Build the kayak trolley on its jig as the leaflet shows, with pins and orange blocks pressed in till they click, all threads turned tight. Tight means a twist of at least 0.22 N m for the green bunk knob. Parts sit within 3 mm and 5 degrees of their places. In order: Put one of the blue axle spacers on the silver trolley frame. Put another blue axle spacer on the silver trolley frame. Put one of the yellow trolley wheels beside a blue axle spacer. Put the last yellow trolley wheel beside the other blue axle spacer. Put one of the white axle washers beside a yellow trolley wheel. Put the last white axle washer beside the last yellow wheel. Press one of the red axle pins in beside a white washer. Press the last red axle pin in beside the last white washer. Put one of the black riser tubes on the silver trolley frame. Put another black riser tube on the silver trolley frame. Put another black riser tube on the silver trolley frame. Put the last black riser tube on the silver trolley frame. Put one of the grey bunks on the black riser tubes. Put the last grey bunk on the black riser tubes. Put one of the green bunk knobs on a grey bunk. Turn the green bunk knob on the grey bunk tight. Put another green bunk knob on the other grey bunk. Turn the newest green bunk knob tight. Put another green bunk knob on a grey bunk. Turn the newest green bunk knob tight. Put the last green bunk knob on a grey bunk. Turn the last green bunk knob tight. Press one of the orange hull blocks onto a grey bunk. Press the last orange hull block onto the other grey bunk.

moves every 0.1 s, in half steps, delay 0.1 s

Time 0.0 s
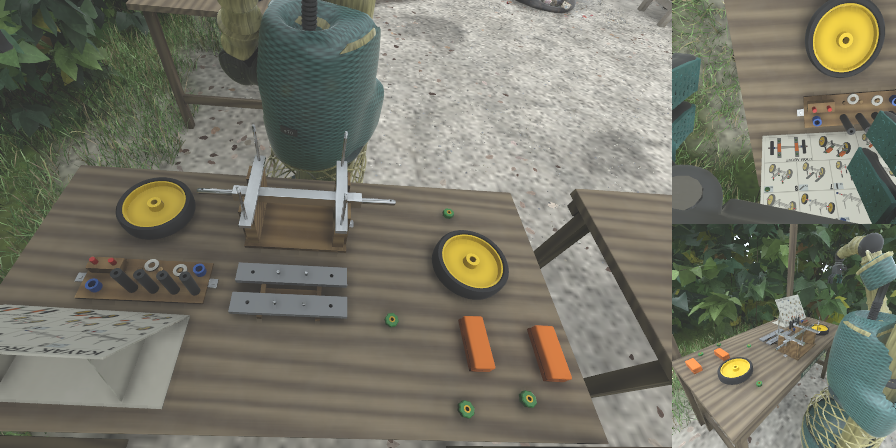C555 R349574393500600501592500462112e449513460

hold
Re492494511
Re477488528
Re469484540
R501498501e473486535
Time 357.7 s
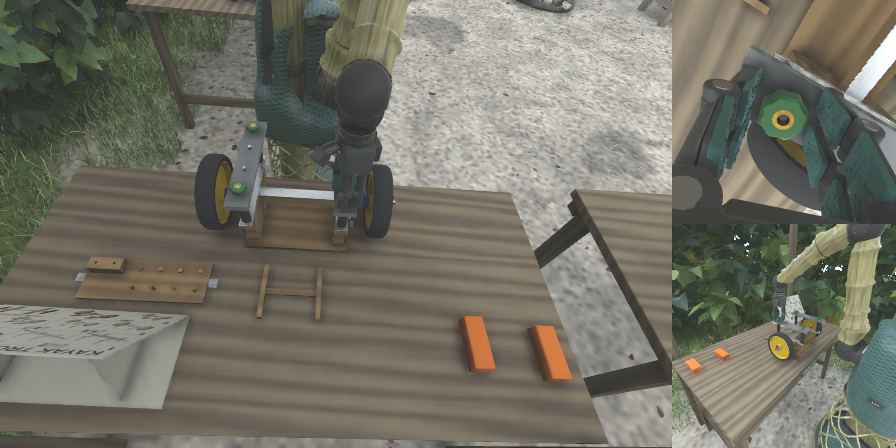C555 R516622361499600500460500592044e535508467

R501500501500426500478e492498500
R501500501500468500500e521504499
R500500500500522500500
R500500500500566500500e583520493
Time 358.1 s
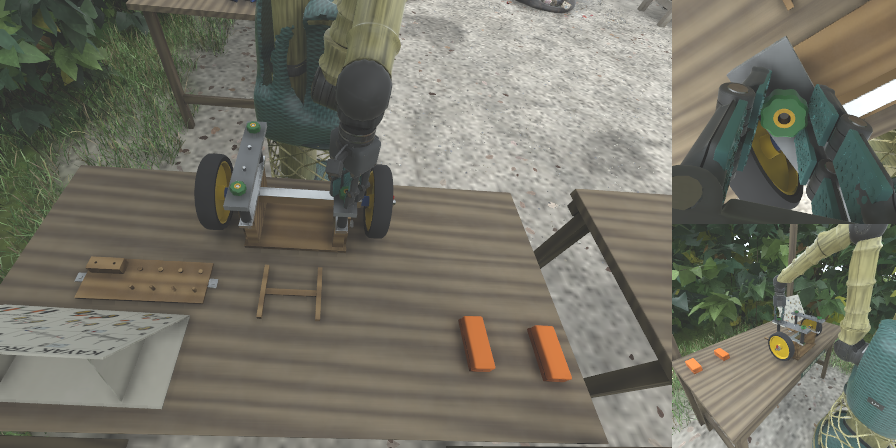C555 R517622361499600500445500583031e538508467

R500500500500592500500e610532489
R500500500500604500500e620542484
R499500501500606500500e620548479
R499500501499606501500
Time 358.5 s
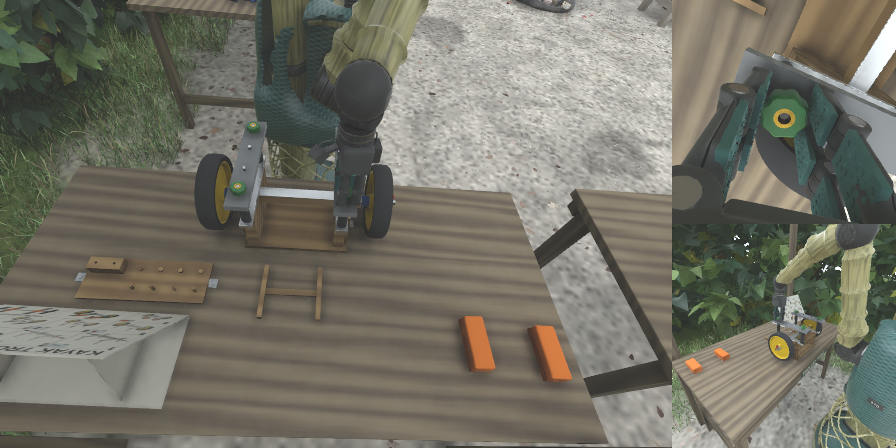C555 R517622361500600500508500600030e562516463

R499500501499608501500e610560472
R499500501500608500500e607568466
R499500501499606501500e602572463
R499500501499606501500e595574462
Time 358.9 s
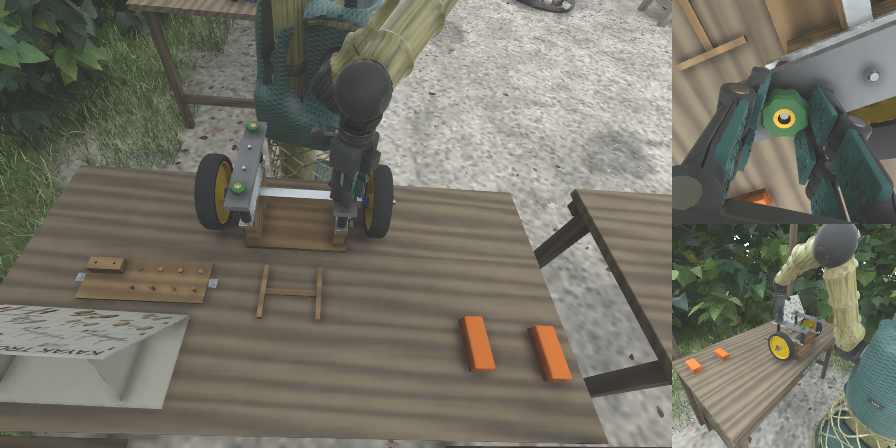C555 R517622361499600499577501563030e584530456

R499500501500606500500e586578459
R499500501500606500500
R499500501500606500500e572582456
R499500501500606500500
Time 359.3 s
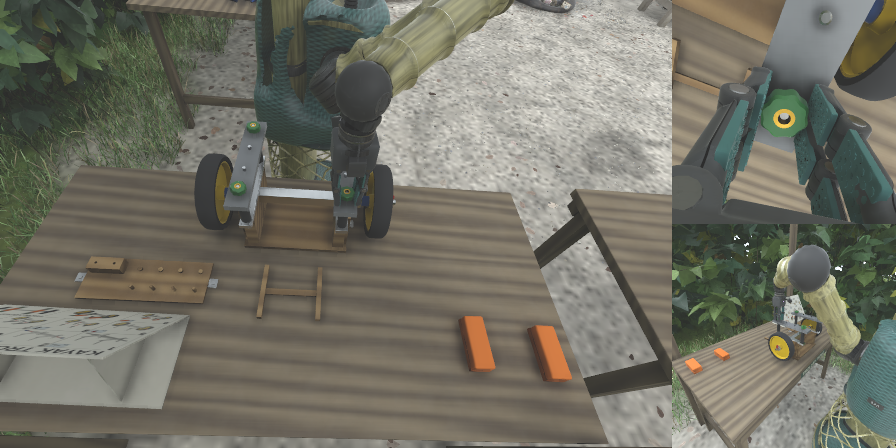C555 R517622361499600500599501489030e601547446

R501502501500606500500e558584453
R501502501500606500500e554588452
R500502500500604500500e547588450
R500502500497604500500e538586453
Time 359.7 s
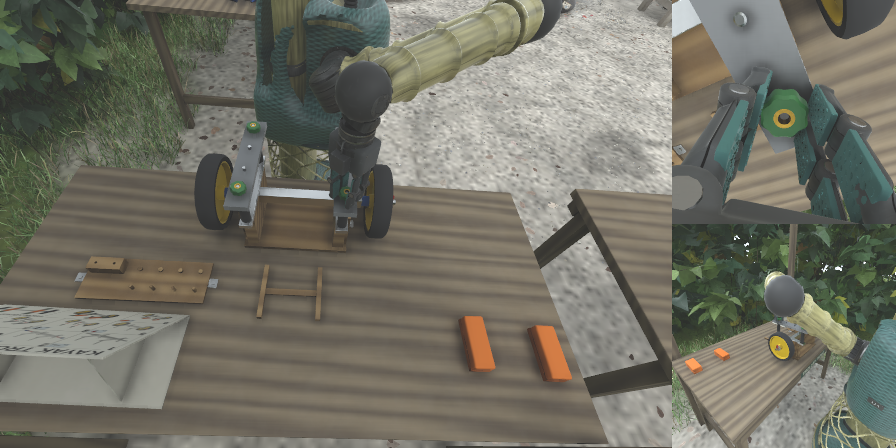C555 R516622361499600500562501421030e612565436

R500502500499606499500e534586452
R500502500499606499500
R500502500499606501500e523584452
R500502500499606501500e518588450
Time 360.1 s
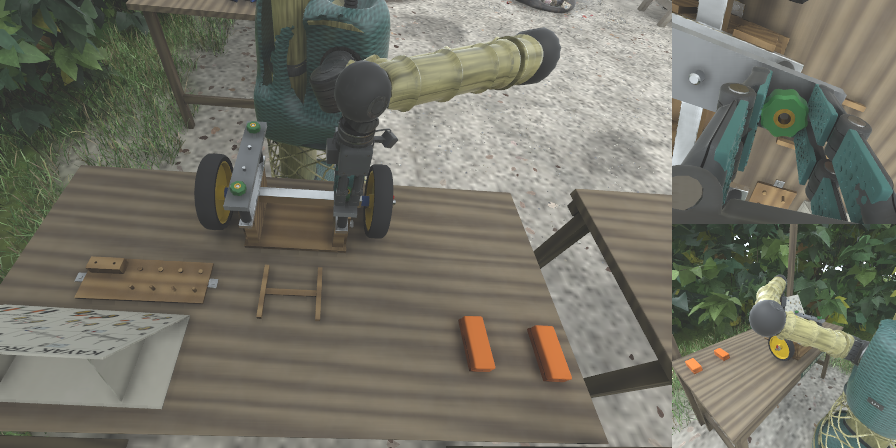C555 R516622362499600501477500403030e617582425

R501502499497606500500e511586452
R501502499497604500500e507584453
R501502499499604501500e504584453
R501502499499594501500e500540477
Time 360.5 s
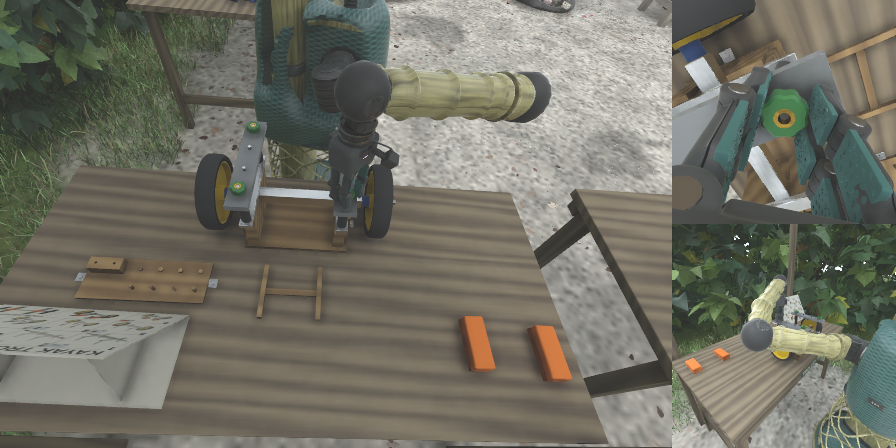C555 R517622362499600501420500440030e619600415

R500502497499578501500e501478516
R500502497499550501500e501460527
R501502499499522501500
hold
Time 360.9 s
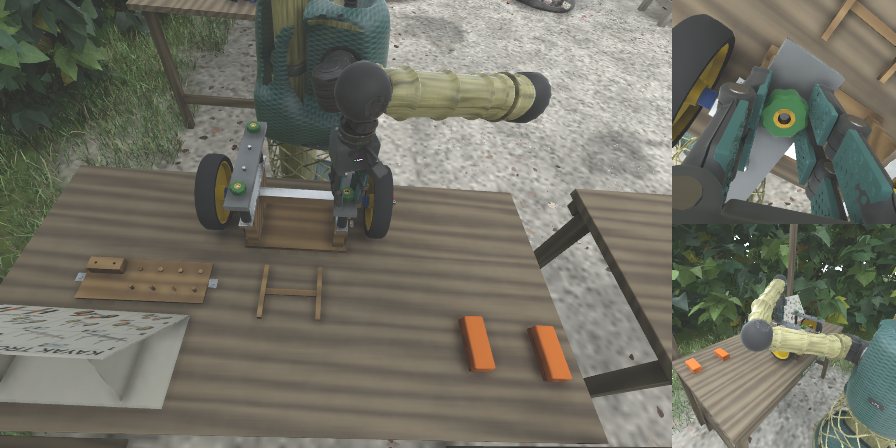C555 R517622362499600501403499476030e619595418

hold
R500500500500500500500
hold
hold
hold
R500500500500500500500
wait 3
R500500500499472501514
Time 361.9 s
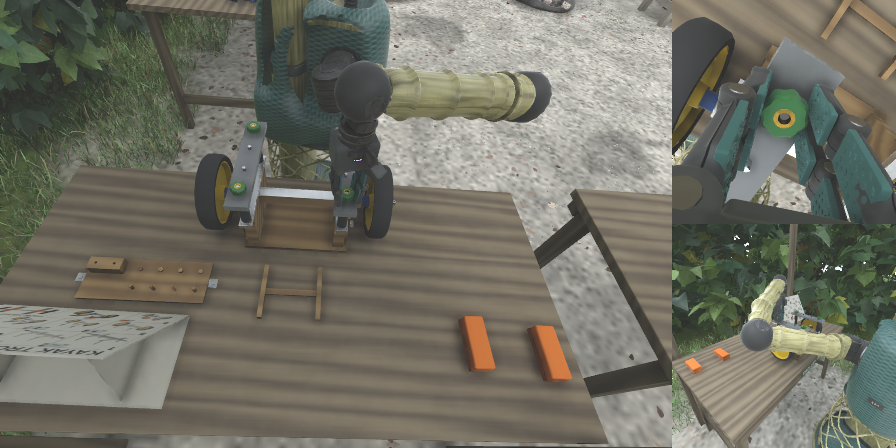C555 R517622362499600501403500477030e619595418

R500502500499442501500e499460527
R500500500500418500500e494442534
R500498500500402500500e489428542
R500498500500396500500
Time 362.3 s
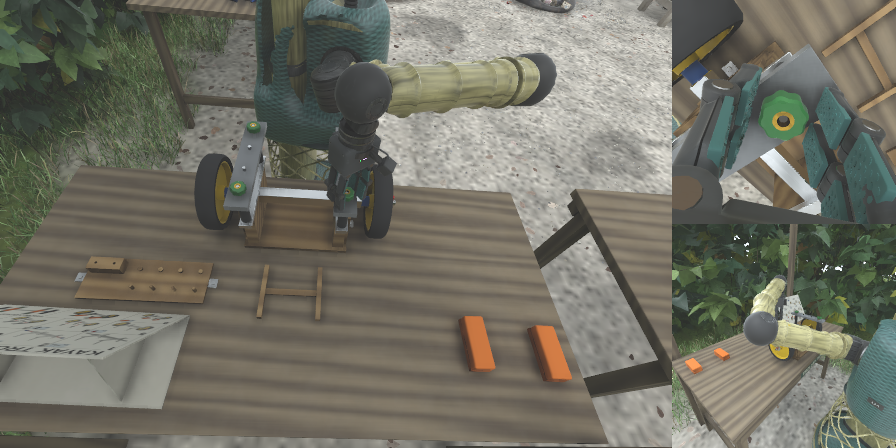C555 R517622361499600500431500428045e617583425

R500498503499396501500e480420551
R500498503499396501500e477424548
R501498501501394501500
R500498500501394501500e463418548
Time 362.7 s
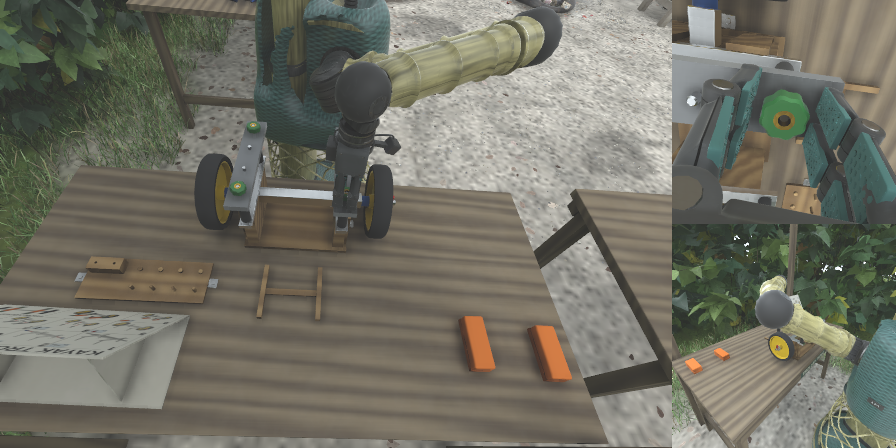C555 R517622361499600500514501401045e612565436

R499498501500394500500e459422547
R501498501500396500500
R501498501499396501500e446420548
R499498501499396501500e442424544
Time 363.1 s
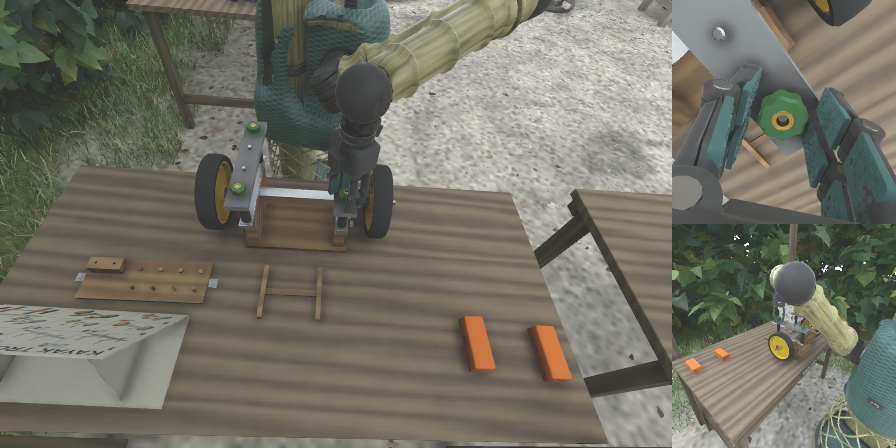C555 R517622361499600500574501433045e601547446

R501498501500394500500e434424541
R500498500500394500500
R499498501500396500500e419428541
R500498503500396500500
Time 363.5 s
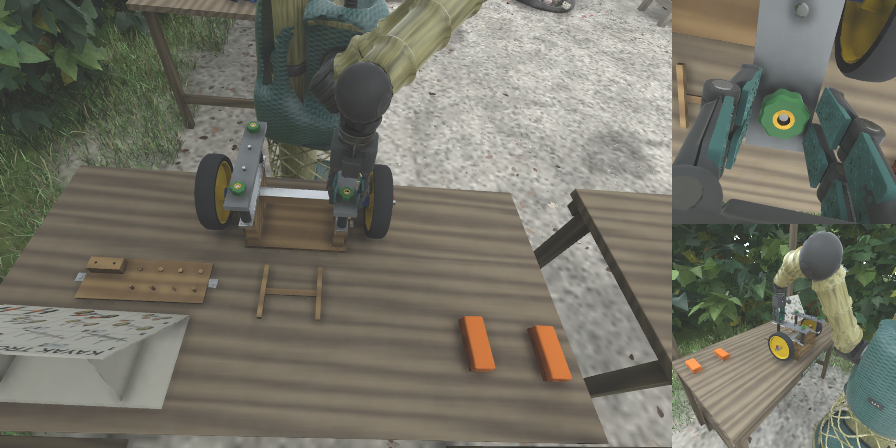C555 R516622361499600500600501506045e585531455

R501498501499396501500e408436535
R499498501499396501500
R500498503501394501500e397444527
R500498500501394501500
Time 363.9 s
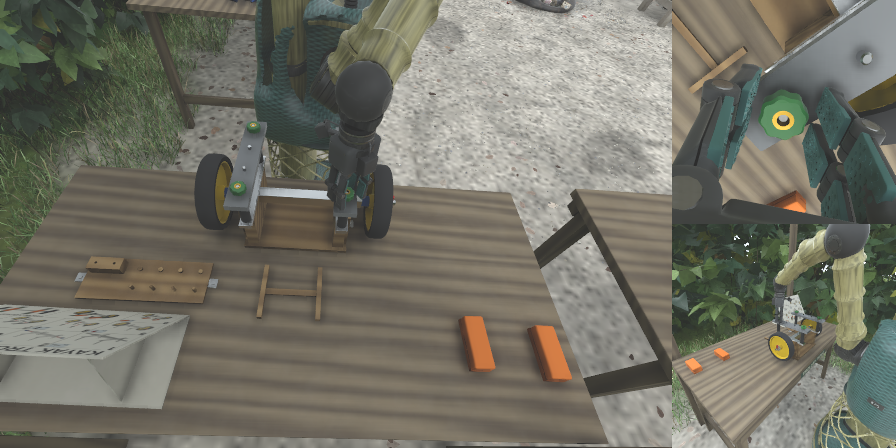C555 R517622362499600500565501576045e564517463

R500498500500396500500e388454519
R499498501500396500500
R500500503500396500500e381468511
R501500501500398500500e414482507
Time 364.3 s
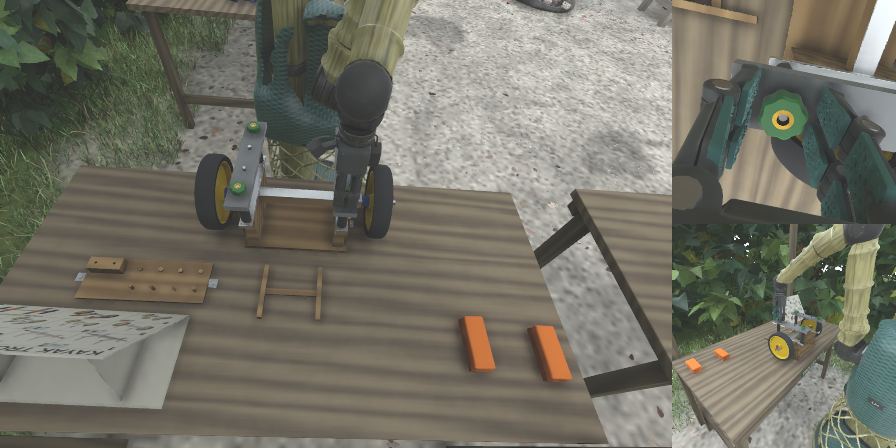C555 R516622362499600500482500598045e538508466

R500498500500402500500e463494503
R503498500500414500500e493498499
R501500501500434500478e504500499
R499500501500484500500e531506497
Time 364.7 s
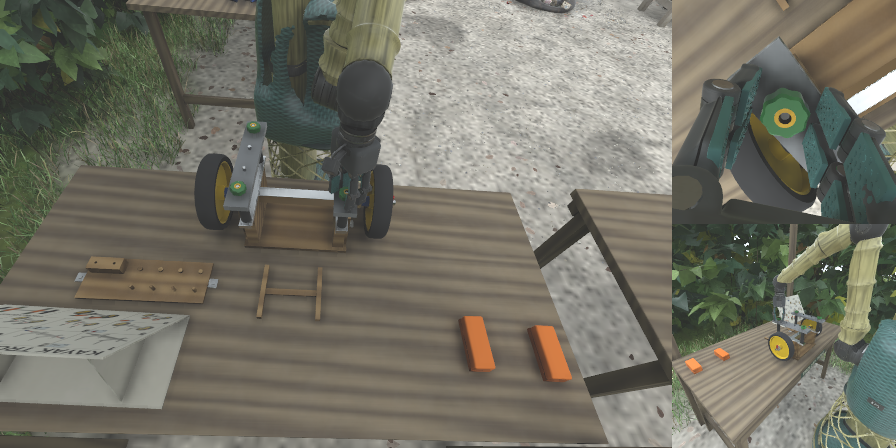C555 R517622361499600499433500574032e534507467

R499500501500538500500
R501500501500576500500e591524491
R501500501500596500500e615536487
R501500501500604500500e622544483
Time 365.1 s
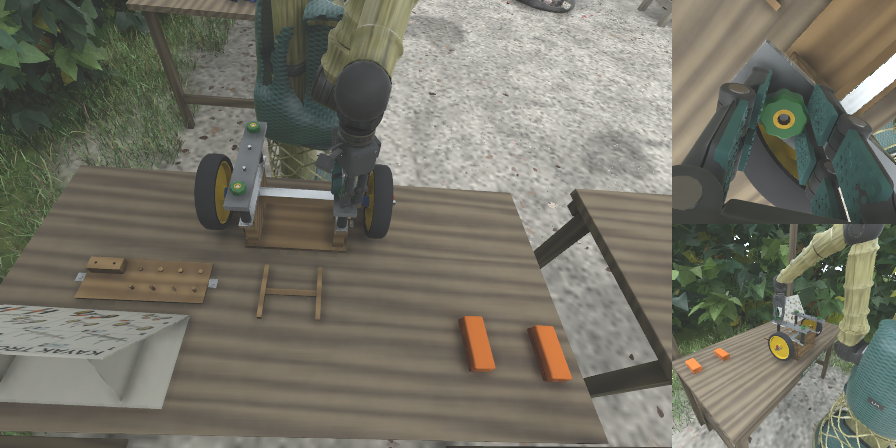C555 R517622361499600500475500597031e551512465

R500500500500608500500e620550479
R499500501499606501500e615556473
R499500501499606501500e610562472
R499500501500606500500e603568467
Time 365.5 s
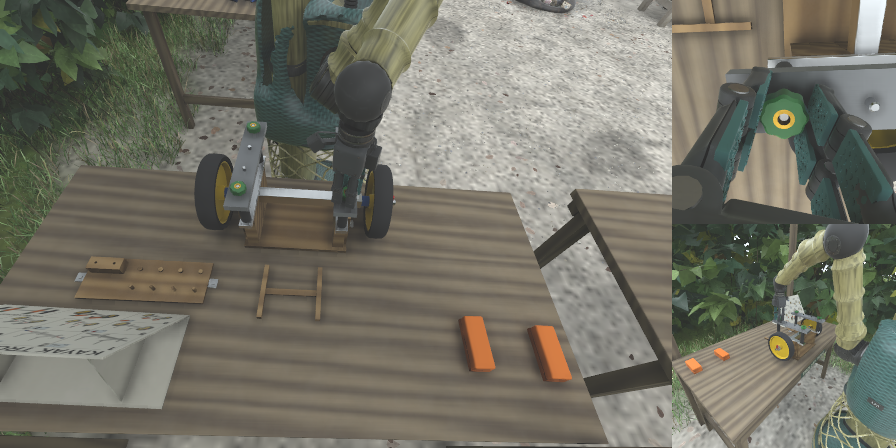C555 R517622361500600500552500585031e575524459

R499500501499606501500
R499500501499606501500e592574462
R500500500500604500500e586580456
R500500500500604500500
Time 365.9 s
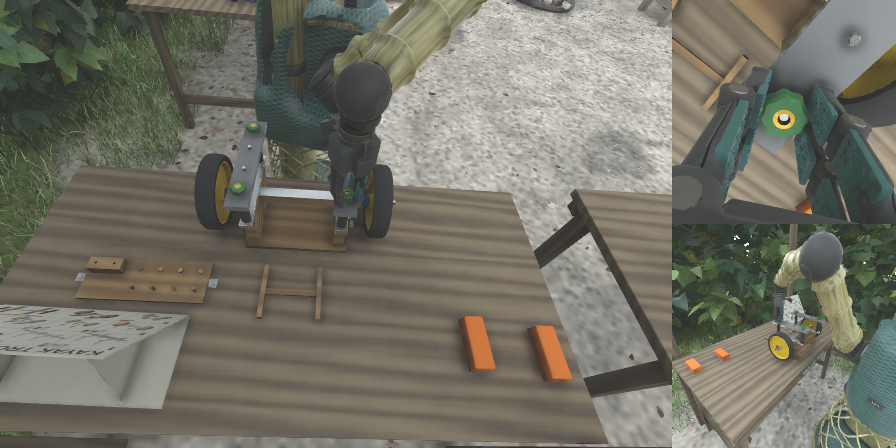C555 R517622361500600499597501522031e595539451

R500500500500606500500e569582456
R500500500500606500500e566588450
R500502500500606500500
R500502500500606500500e548584452
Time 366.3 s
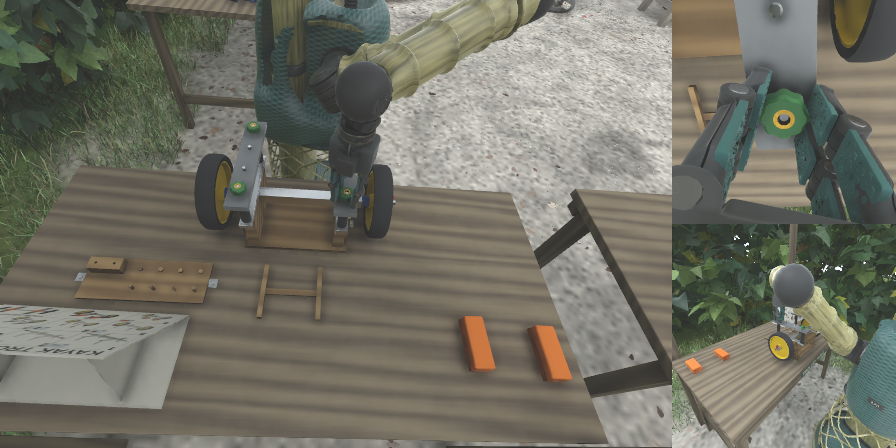C555 R517622361499600500578501438031e608557441

R500502500500606500500e544586450
R500502500500604500500e535584450
R500502500499604499500e530584450
R500502500499606499500e525586449
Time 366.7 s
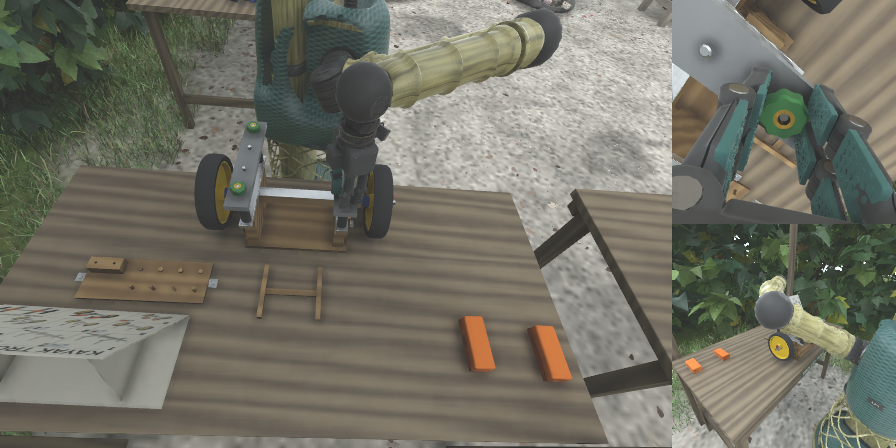C555 R517622362499600500521501402031e616575430

R500502500499606499500e518582450
R500502500497606500500e514584452
R500502500497606500500e510582453
R500502500497606500500e504580453
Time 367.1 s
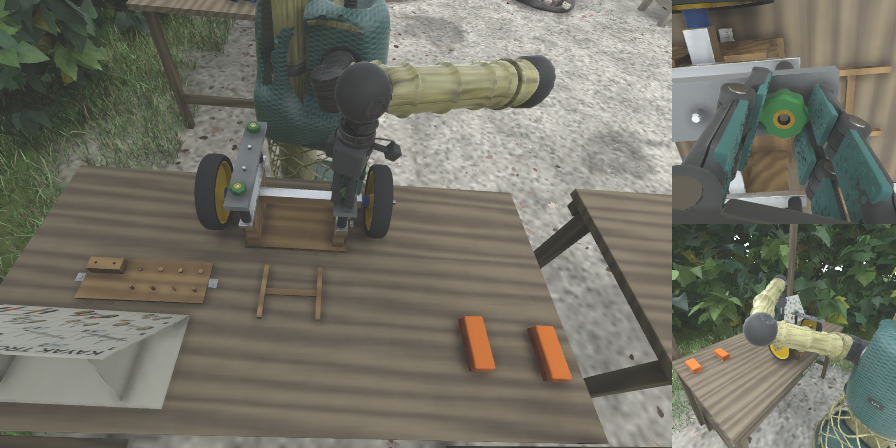C555 R517622362499600501444500417031e619593419

R500502500497604500500
R500502500499590501500e500522489
R500502500499570501500e501468521
R500502500499542501500e501464524
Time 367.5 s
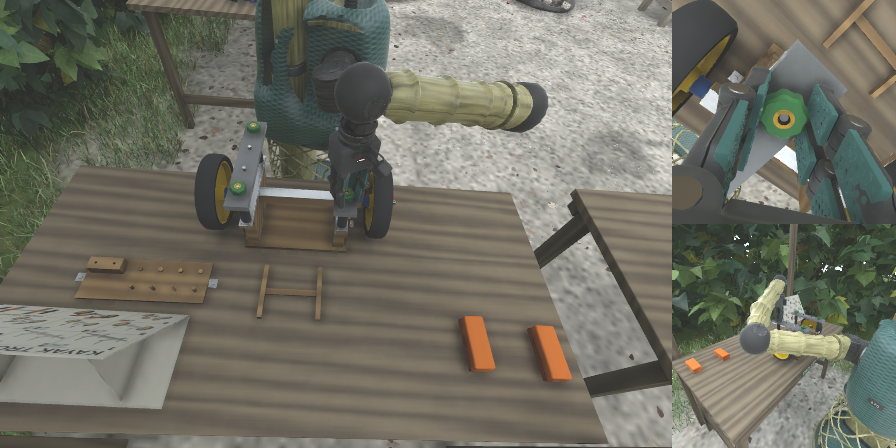C555 R517622362499600501404500473030e619597417

hold
hold
hold
R500500500500500500500
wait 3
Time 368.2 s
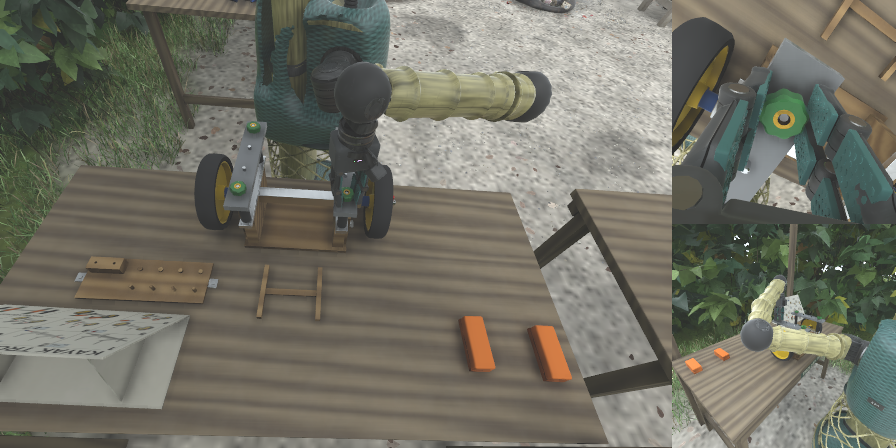C555 R517622362499600501403500476030e619595418

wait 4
R500500500499474501514e496440538
R500500500499446501500
R499500501499422501500
R500500500500404500500e483420548
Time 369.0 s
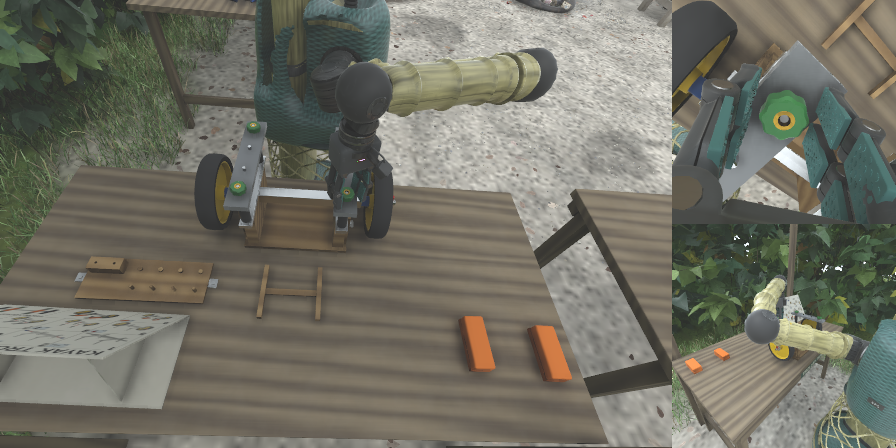C555 R516622362499600500417499444045e617582426

R501500501500396500500
R500498503500394500500e470416550
R500496503500394500500
R500498500499394501500e462420547
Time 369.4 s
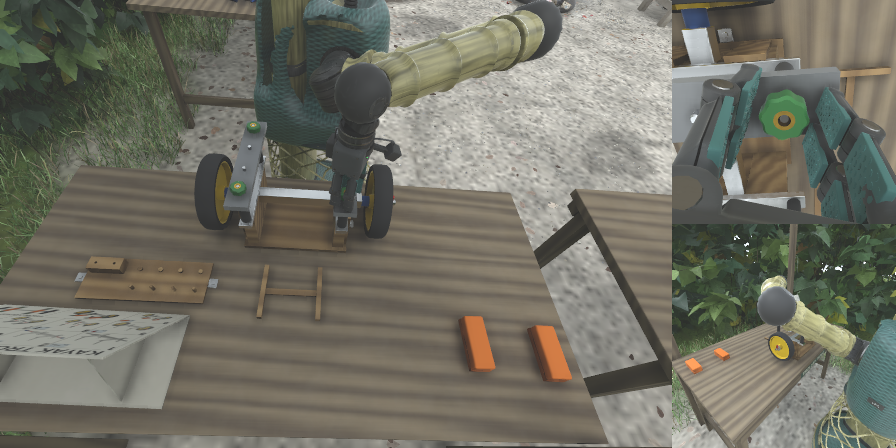C555 R517622361499600500482500402045e611563437

R499498501499396501500
R501498501500396503500e452424545
R501498501501394501500e445424544
R500498500500394500500
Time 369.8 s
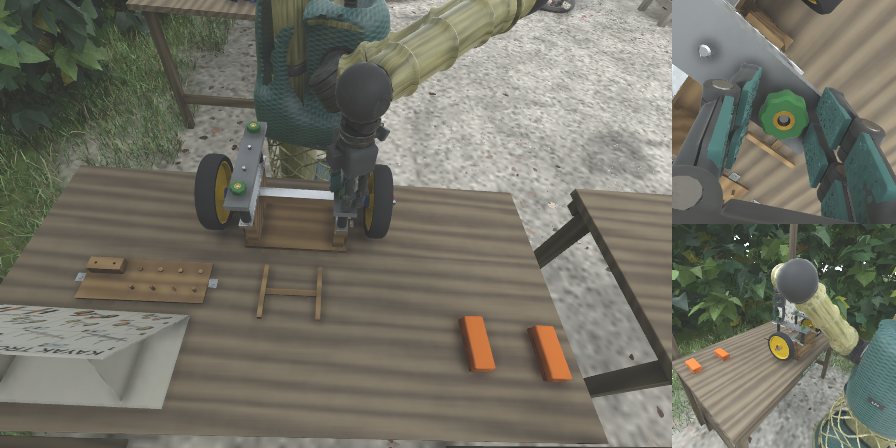C555 R517622361499600500558501418045e600546447

R499498501500396500500e429424543
R500498503500396500500
R501498501500402500500e427436537
R500498500500406500500e442454527
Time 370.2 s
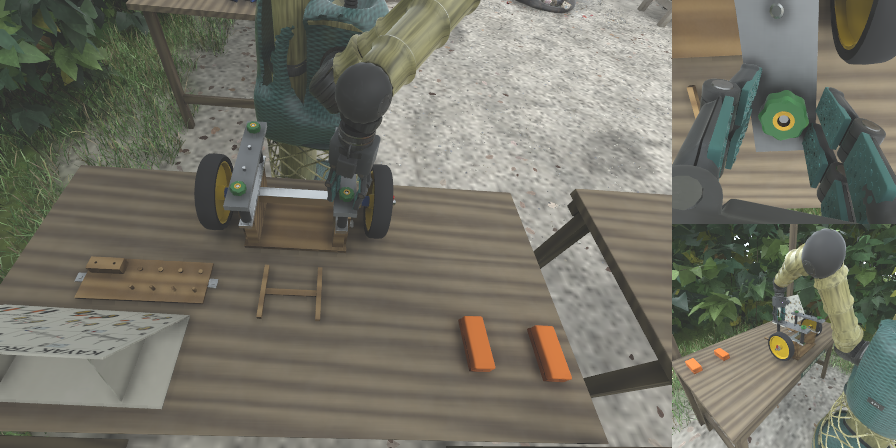C555 R517622361499600500598501482045e584530456

R500498500500404500500e436454524
R501500501500400500500
R497498503500398500500e400442530
R497498503500396500500
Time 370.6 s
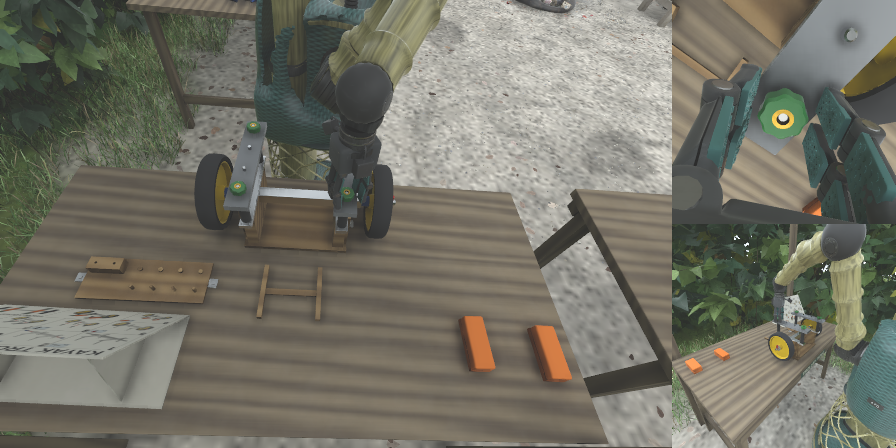C555 R516622362499600500578501563045e566518462

R503498500499394501500e390452523
R501498501500396500500
R500498503500398500500e383464513
R499500501500398500500e398476509
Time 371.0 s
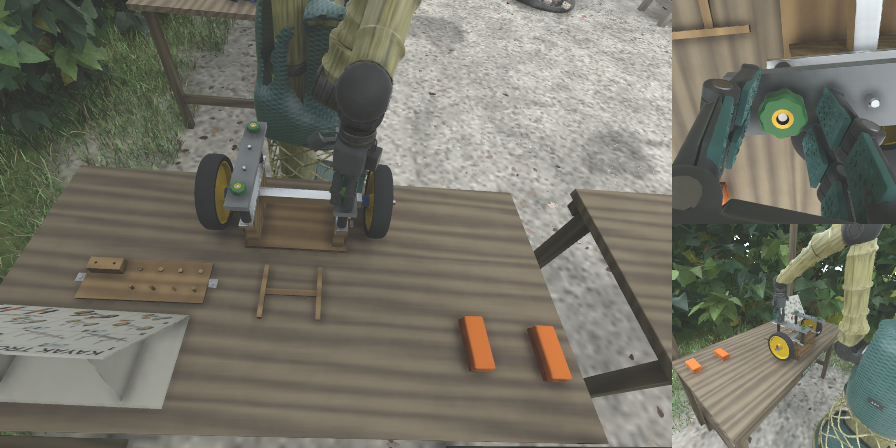C555 R516622362499600500510501599045e541509466

R500500500500400500500e442488504
R503498500500400500500e483498500
R503498500500408500500e500500500
R499500501500422500500e501500499
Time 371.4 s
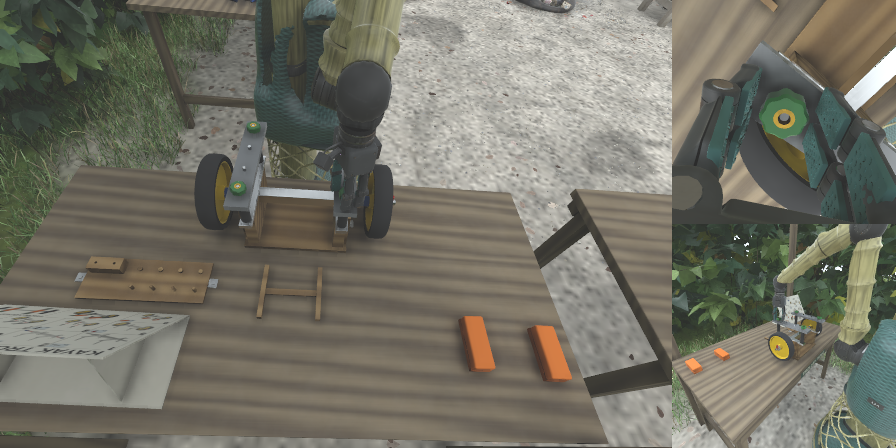C555 R517622361499600499449500586045e534507467

R499500501500458500477e516502499
R500500500500512500500
R501500501500556500500e576518494
R501500501500586500500
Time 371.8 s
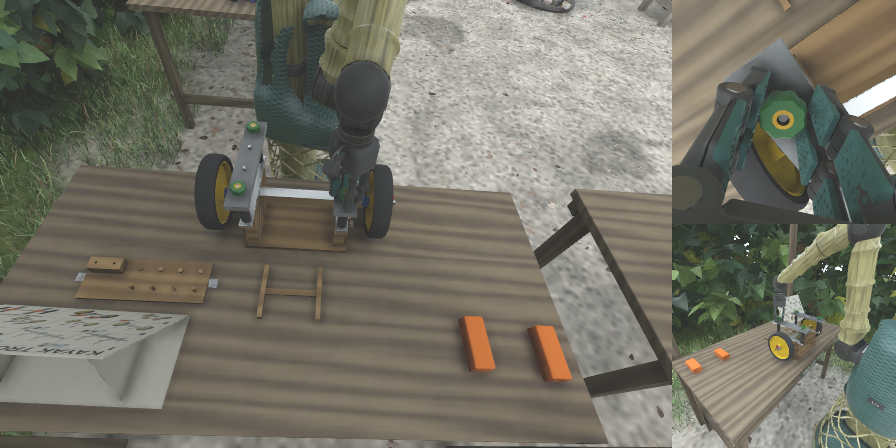C555 R517622361500600500449500586030e542509466

R501500501500602500500e619540486
R501500501500606500500
R501500501499606501500e620554476
R500500500499606501500e619562472
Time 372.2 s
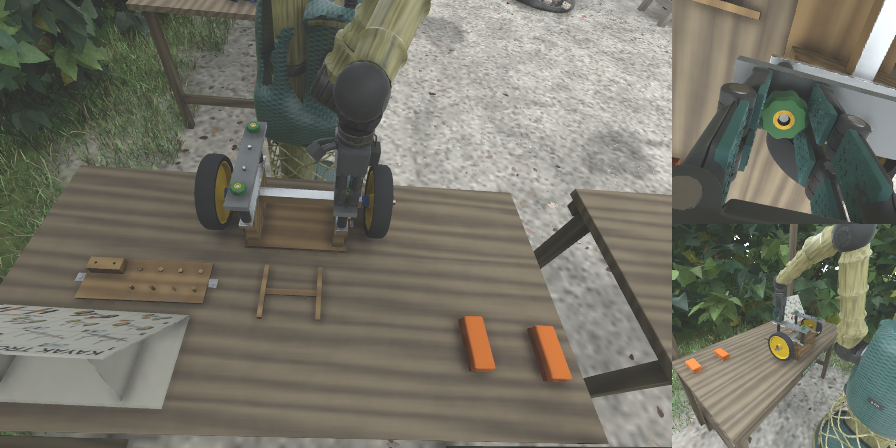C555 R516622361500600500524500597030e566518462

R500500500499606501500
R500500500499606501500e602570466
R500500500500606500500e600576462
R500500500500606500500
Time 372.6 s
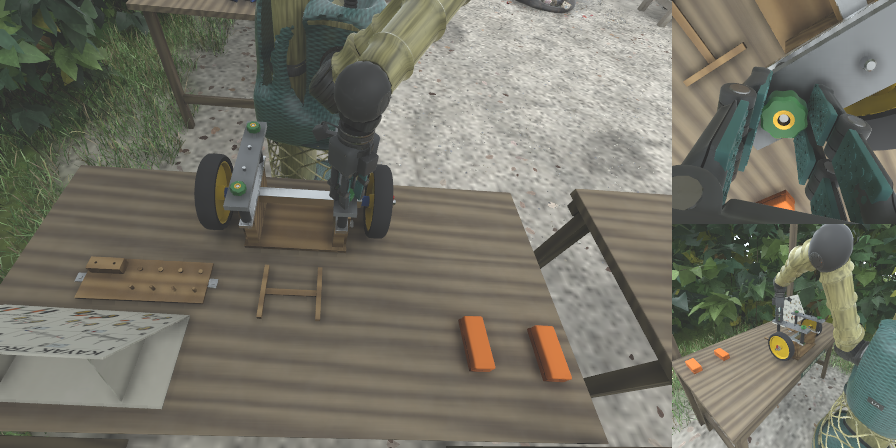C555 R517622362500600499587501550030e588533454

R500500500500606500500e581580459
R500502500500606500500
R500502500500606500500e566584453
R500502500500606500500e564588450
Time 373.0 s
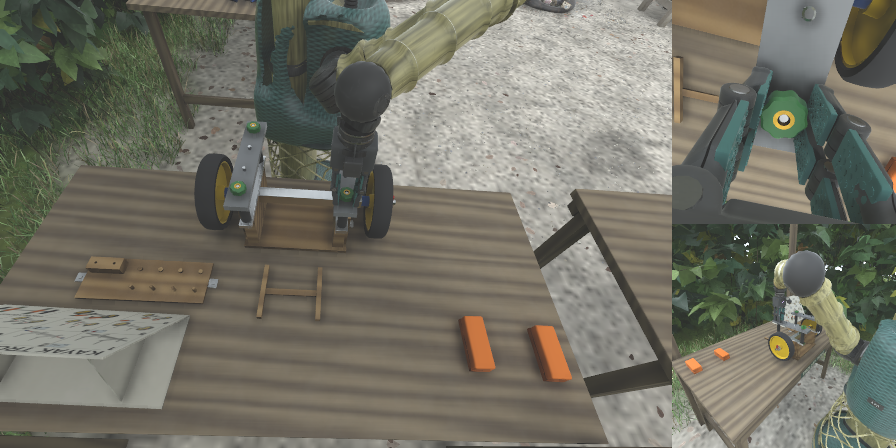C555 R517622362499600499596501473030e604550445

R500502500500606500500e552588450
R500502500500604500500e545586452
R500502500500604500500e538586450
R500502500500606500500e532584450
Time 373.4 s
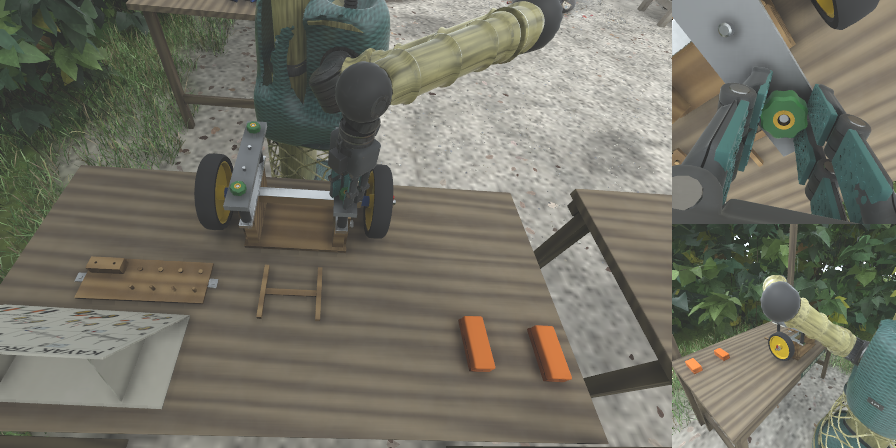C555 R517622362499600500548500413030e614569434

R500502500500606500500e527584450
R500502500499606499500e521582450
R500502500499606499500e516582450
R499502499499606499500e513582450
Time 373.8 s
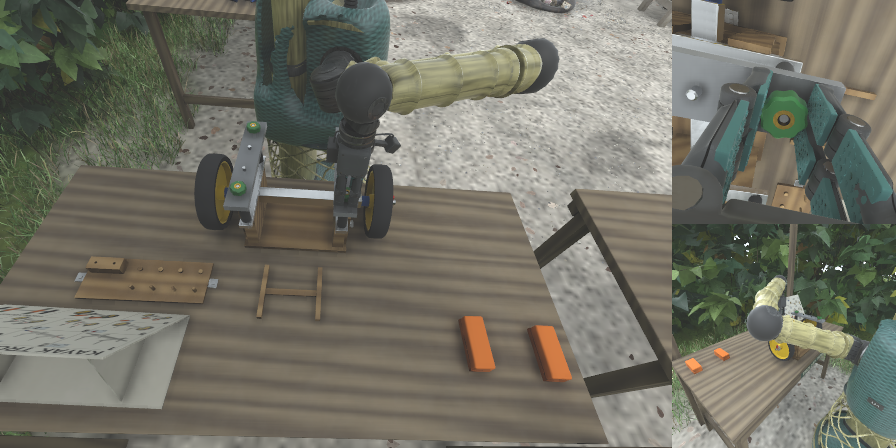C555 R517622362499600500471500404030e618586424

R500502500499606499500e507582450
R500502500497604500500
R500502500497596500500e500550472
R500502500497582500500e500494506
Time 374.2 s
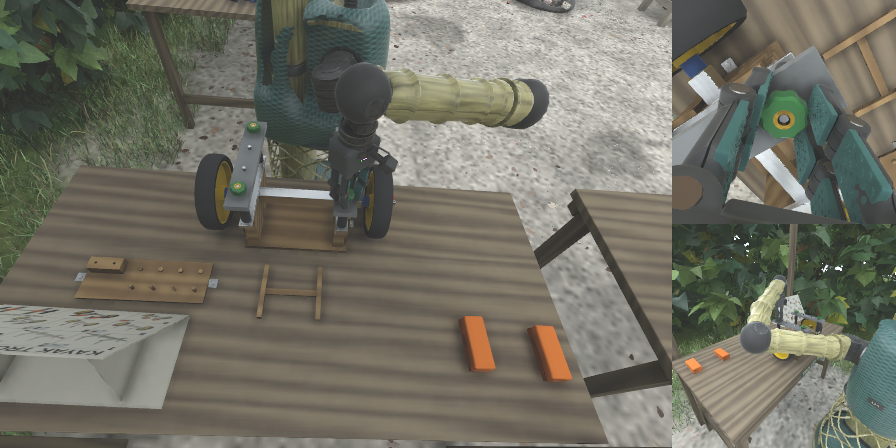C555 R517622362499600501413500451030e619601415

R500502500499558501500e500460525
R500502500499528501500
hold
hold
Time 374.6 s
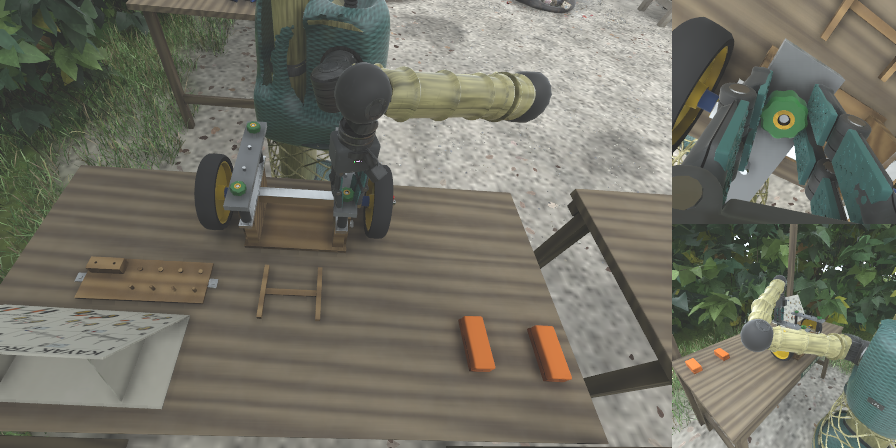C555 R517622362499600501403499476030e619596418

R500500500500500500500
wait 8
R500500500499472501514
R500502500499442501500e499460527
R499500501500418500500e494442534
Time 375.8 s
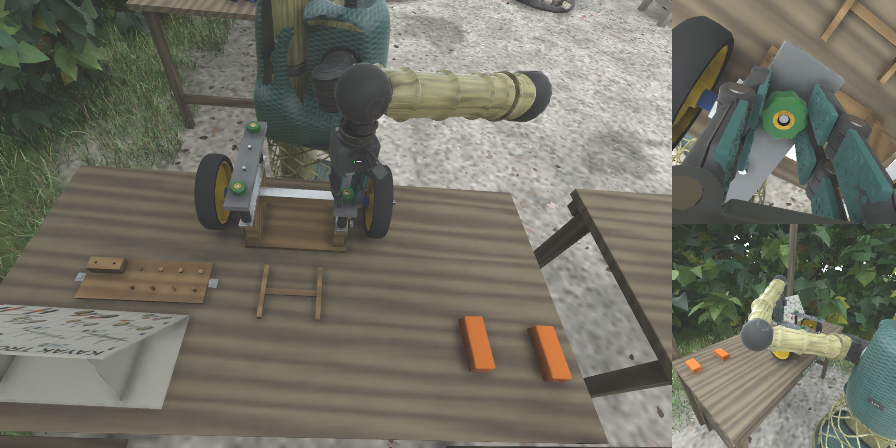C555 R517622361499600500410499457044e619591421

R499498501500402500500
R500498503500396500500e484418550
R501498504500396500500e482424547
R500498500500394503500
